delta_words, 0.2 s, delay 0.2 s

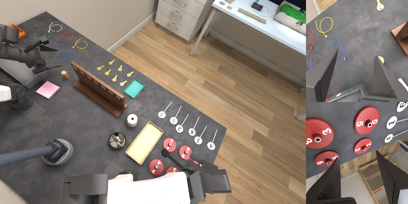R 246 610 10, 51 85 12, 40 -36 85, 75. L -385 587 494, 42 76 50, 31 40 -86, 75. Camera 695, 14 89 44, 99 -15 0

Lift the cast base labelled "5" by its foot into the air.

R left 16 down 1 away 17 tipnear 13 ccw 25 tipright 2
